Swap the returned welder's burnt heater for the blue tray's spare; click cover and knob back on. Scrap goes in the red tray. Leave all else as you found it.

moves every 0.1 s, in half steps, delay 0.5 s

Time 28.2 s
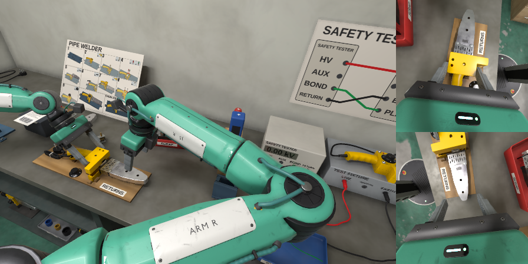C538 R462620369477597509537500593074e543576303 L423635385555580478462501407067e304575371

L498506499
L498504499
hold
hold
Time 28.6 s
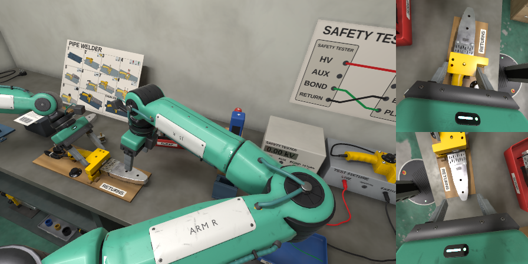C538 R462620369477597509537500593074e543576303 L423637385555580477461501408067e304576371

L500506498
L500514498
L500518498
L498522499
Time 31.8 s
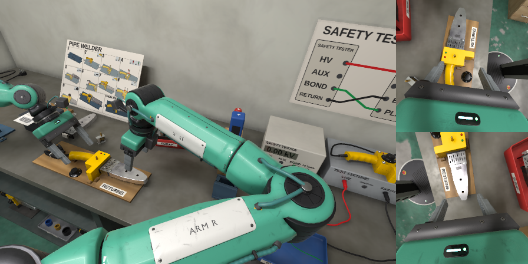C538 R462620369477597509537500593074e544576303 L414629381554581477461500408086e295570368

L477522481
L482532486500500500500
L489540490
L495542495e503520503
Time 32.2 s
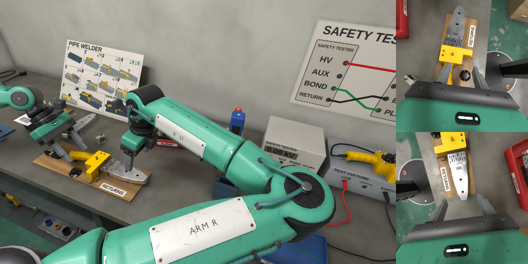C538 R462620369477597509537500593074e543576303 L412630380554581477461500408041e293570368

L498538499e507518504
L500528498e505512503
Le502508501
L498502499
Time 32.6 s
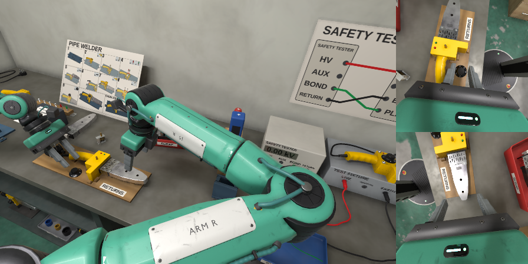C538 R462620369477597509537500593074e544576303 L408637376554581478462500408031e289574367

L498498499
hold
L500498498500500500469
hold
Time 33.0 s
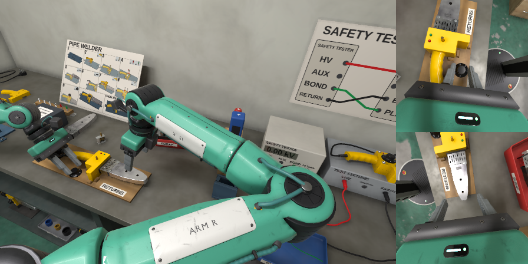C538 R462620369477597509537500593074e543576303 L408643376554581478461500408031e289576367

hold
hold
hold
hold
L498496499
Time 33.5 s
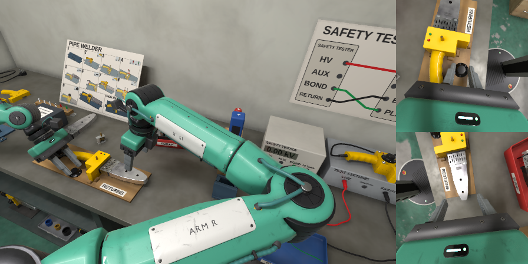C538 R462620369477597509537500593074e543576303 L408643376554581478461500408031e289576367

L498488499
L498474499
L498450499
L500434498
L511434502
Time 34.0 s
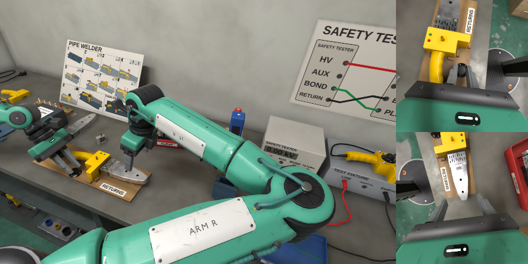C538 R462620369477597509537500593074e543576303 L408643376554581478461500408021e289576367

L524448507
L549468515e551486515
L565486522e571496520
L567496523e568504519
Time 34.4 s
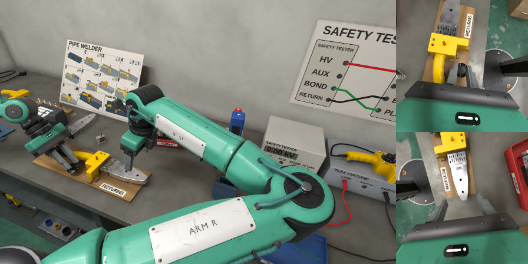C538 R462620369477597509537500593074e543576303 L408634376554581478462500408021e289572366

L556500520
L533506511
L513512503
L502510500
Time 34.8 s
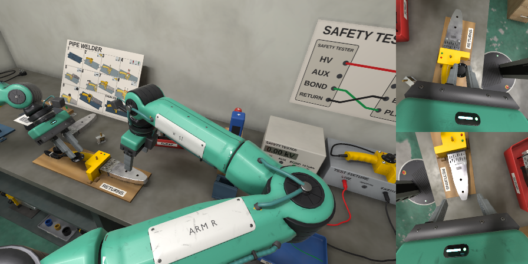C538 R462620369477597509537500593074e544576303 L415627379554581477461500408021e294568368

hold
hold
hold
L498500500500498500500
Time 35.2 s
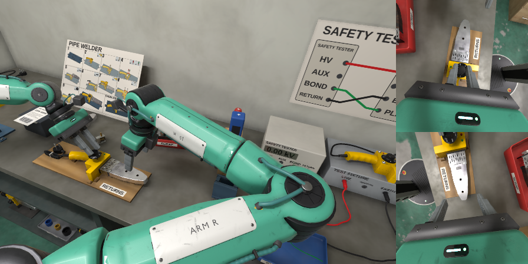C538 R462620369477597509537500593074e543576303 L426628383554581477461500408021e306569371

L497506503
L496510501
L498512499
L498508499
hold
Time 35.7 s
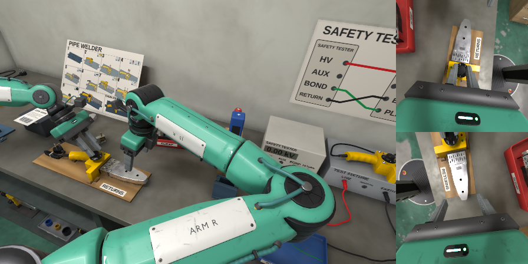C538 R462620369477597509537500593074e543576303 L426629383554581478462500408021e306570371

hold
hold
L498504499
L498512499
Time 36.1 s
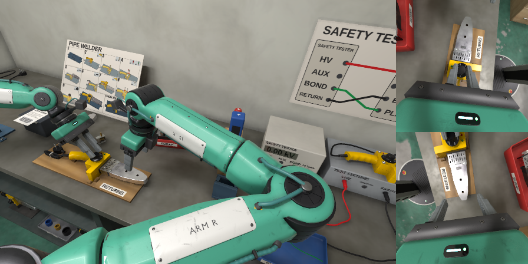C538 R462620369477597509537500593074e543576303 L426631383554581478462500407021e306571371

L498516499
L498522499
L498524499
hold
L498510499
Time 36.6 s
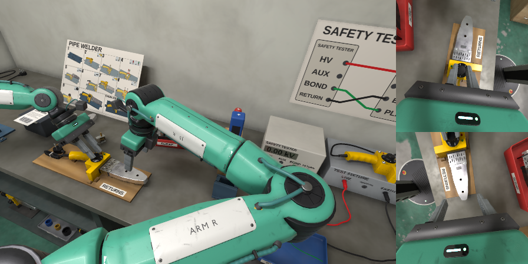C538 R462620369477597509537500593074e543576303 L426632383555581478462500407021e306572371

L498498499
L498496499
hold
hold
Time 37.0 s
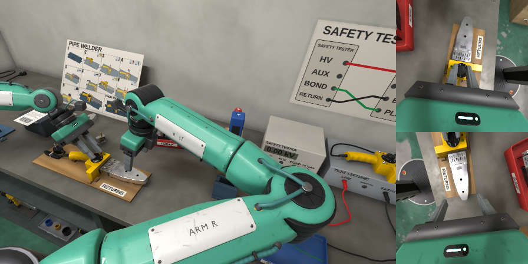C538 R461620369477597509537500593074e543576303 L426632383556580478462500407021e306573371

hold
L498498499500500500523
L498500499
L498498499
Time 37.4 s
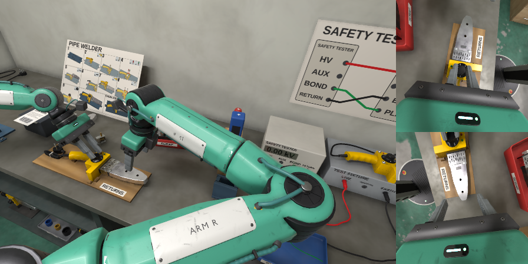C538 R462620369477597509537500593074e543576303 L426632383554581478462500407021e306573371

L498494499
L500482498
L498470499e501482498
L486448501e490472494
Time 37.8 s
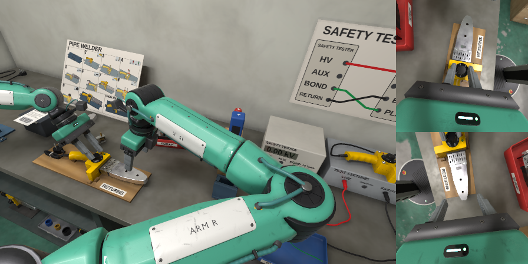C538 R462620369477597509537500593074e543576303 L426632383554581478462500407040e306573371

L473430506e479466491
L460424514
L453432517
L460450514
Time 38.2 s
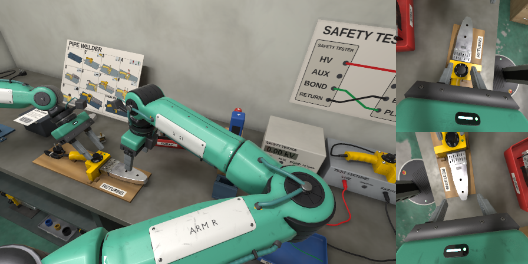C538 R462620369477597509537500593074e543576303 L426629383554581478462500407044e306571371

L475468508
L490484502
hold
hold
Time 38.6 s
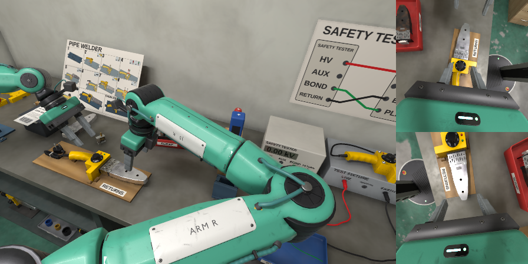C538 R462620369477597509537500593074e543576303 L418615386554581478462500407044e300564368

hold
hold
hold
hold
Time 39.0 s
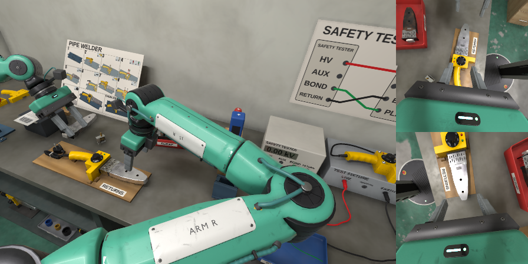C538 R462620369477597509537500593074e543576303 L415611388554581478462500407044e297563368

hold
hold
hold
hold
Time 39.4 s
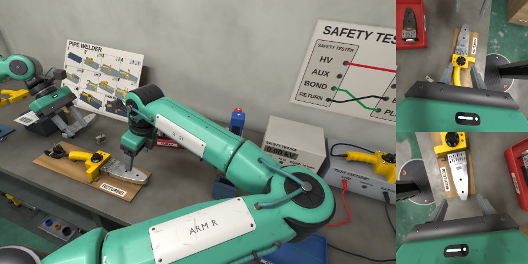C538 R462620369477597509537500593074e543576303 L415611388554581478462500407044e297563368

hold
hold
hold
hold
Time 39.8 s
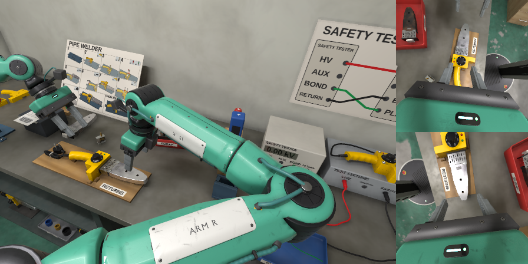C538 R462620369477597509537500593074e543576303 L415611388554581478462500407044e297563368

done
